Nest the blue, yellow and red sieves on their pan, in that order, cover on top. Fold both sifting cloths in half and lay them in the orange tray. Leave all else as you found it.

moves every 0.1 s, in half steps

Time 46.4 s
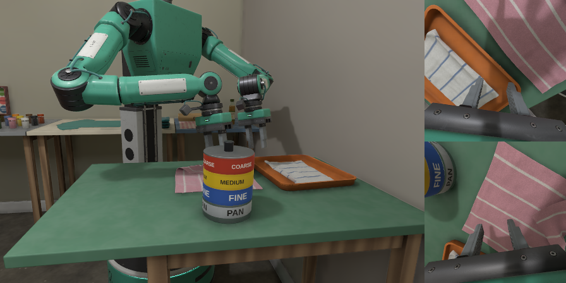C512 R503552450514598486432519570044e405502443 L539552484513598487432519570043e556495582

R442494524509534508500 L482496480507536508500
R443494527509536508505 L480494477507536506505
R445496527509536506500 L479494475507536506500
R447496530509536506500 L477494475509536504503
R449496530509536506500 L474496476509536504500
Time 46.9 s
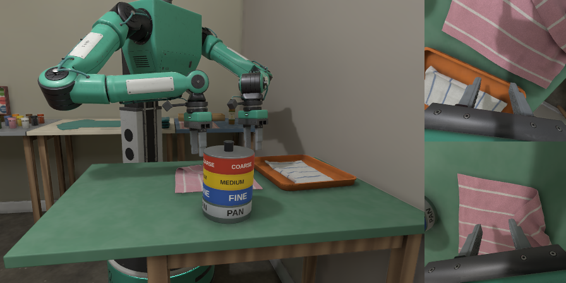C512 R489552456504600492458509590049e395502444 L534551477504600492458509590051e553491574

R451496530509536504505 L473496474509534504500
R453502531509534504500 L473502474510534502500
R457510530510532502500e468508518 L472508476508532502503
R466528523508526502500 L477526483506526501500
R478540518504518501500 L484538488504518501500
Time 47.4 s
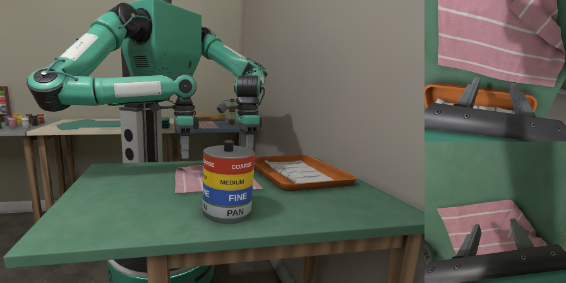C512 R478556463500600499485501599054e386503447 L527555471500600499485501599054e545488563

R489538512 L491538494502510500500
R494528507 L498528500
R499512504500500500500 L499514504
hold
L500498502
R500498502
